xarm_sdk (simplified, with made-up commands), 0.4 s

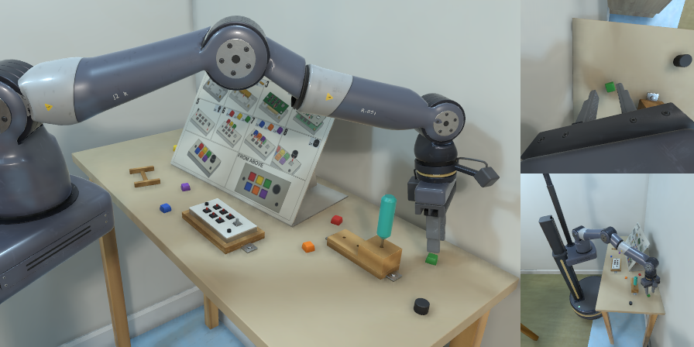R 389 -633 845, -1 -16 -99, -100 5 0, 36. Camera -389 -670 1308, 81 40 -43, 45 -89 1
arm.set_servo_cartesian([388.5, -633.2, 844.7, 179.9, -9.5, -93.0])
arm.set_gripper_position(275)

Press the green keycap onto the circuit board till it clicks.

arm.set_servo_cartesian([385.5, -632.0, 828.1, 179.9, -9.4, -92.9])
